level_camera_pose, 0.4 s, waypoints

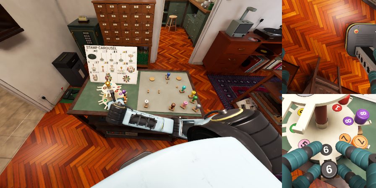R -150 496 309, -25 70 66, 93 0 36, 16, tips 18 -16 131, 19 16 131, -19 18 132, -19 -18 131. L -508 224 -54, 0 100 0, 90 0 43, 112, tips 19 66 131, 19 -66 131, -19 -66 131, -19 66 131. Base. Head -26 52. Camera 622, 0 79 61, 100 0 0
R462624327475570566593500536016t500500500i500500500m500500500r500500500 L373556236500600500590500543112t500500500i500500500m500500500r500500500 B500500500 E500500

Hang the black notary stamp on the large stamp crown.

R461624331473571566593500537016t500500499m500482493r500517493 L373556236500600500590500544112
